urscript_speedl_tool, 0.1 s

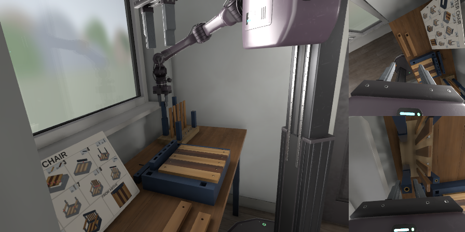R -91 299 1279, 0 100 0, 88 0 -48, 34. L -29 -30 462, 0 100 0, -59 0 81, 63. Base. Camera 546, -2 29 96, 100 7 0

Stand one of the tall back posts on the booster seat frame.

speedl(in_tool([-0.004, -0.006, -0.006, 0.00, 0.00, 0.00]), a=5) # right
rq_move(255) # right
speedl(in_tool([0.000, 0.000, 0.000, 0.00, 0.00, 0.00]), a=5) # left
rq_move(108) # left
set_base([0.000, 0.000, 0.00])
